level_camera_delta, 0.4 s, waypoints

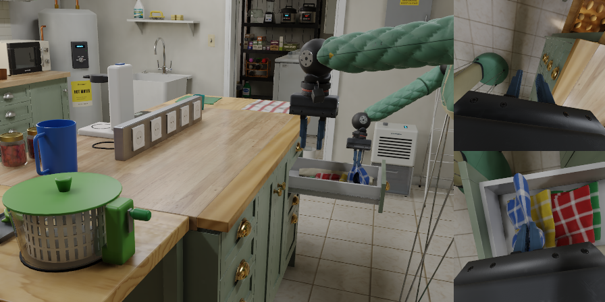R 635 650 2036, -11 93 -36, -97 -3 23, 5. L 215 289 1064, 0 100 0, -94 0 34, 28. Base. Camera 1400, 1 28 96, 100 -2 0

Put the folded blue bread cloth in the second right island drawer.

R460522513497500490502 L500500500 B500500500
